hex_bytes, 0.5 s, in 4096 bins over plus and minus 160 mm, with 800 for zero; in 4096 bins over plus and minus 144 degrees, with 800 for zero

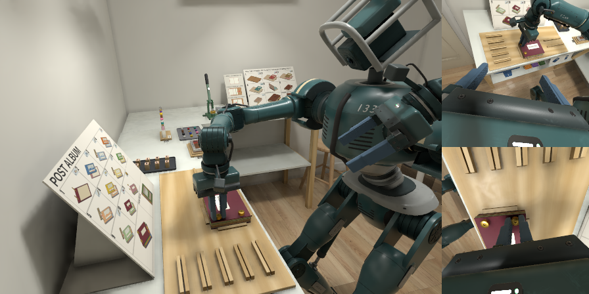R -26 422 599, 0 100 0, -94 0 -34, 16. L 239 204 478, -72 66 23, 27 -4 96, 110. Base. Camera 1269, -2 36 93, 100 4 0

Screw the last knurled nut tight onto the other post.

8017FD8027FE801B75FFA800800800800800800000800800800
